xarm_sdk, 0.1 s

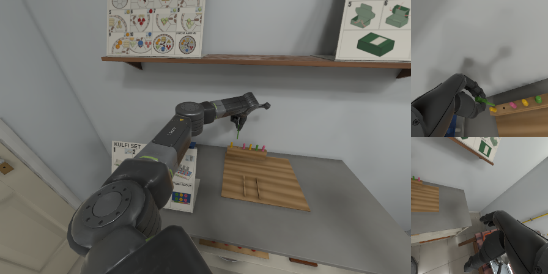R 352 -234 587, 0 0 -100, 100 0 0, 96, tips 15 -12 123, 21 106 124, 4 106 125, -13 107 122, -28 104 102. L 647 477 235, 0 0 -100, -57 -82 0, 7, tips 15 -36 125, 24 -57 126, 6 -58 125, -10 -40 64, -21 -40 58. Base. Head 50 35. Camera 49 68 663, 52 63 -58, 77 -64 0
right.set_servo_cartesian([351.8, -233.9, 587.3, -179.8, -0.3, 90.1])
right.set_gripper_position(850)
right.move_thumb(15.0, -12.1, 123.1)
right.move_index(21.1, 105.7, 124.2)
right.move_middle(4.0, 106.3, 125.3)
right.move_ring(-12.5, 106.7, 121.6)
right.move_little(-28.1, 104.4, 102.2)
left.set_servo_cartesian([647.2, 476.6, 235.2, -179.9, 0.0, -34.9])
left.set_gripper_position(59)
left.move_thumb(14.7, -35.5, 124.7)
left.move_index(23.5, -56.8, 125.7)
left.move_middle(6.4, -57.6, 125.2)
left.move_ring(-9.7, -40.1, 64.1)
left.move_little(-21.2, -39.5, 58.2)
base.move(0.0, 0.0, 0.0)
head.move(50.4, 35.5)

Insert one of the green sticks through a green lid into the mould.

right.set_servo_cartesian([352.1, -234.1, 587.2, -179.8, -0.2, 90.1])
left.set_servo_cartesian([623.2, 504.1, 277.9, -179.9, 0.0, -34.4])
left.set_gripper_position(0)
left.move_thumb(14.9, -38.2, 124.0)
left.move_index(23.1, -55.0, 125.1)
left.move_middle(6.4, -56.6, 124.7)
left.move_ring(-9.8, -40.2, 63.8)
left.move_little(-21.5, -39.5, 58.4)
base.move(0.1, -0.2, 0.0)
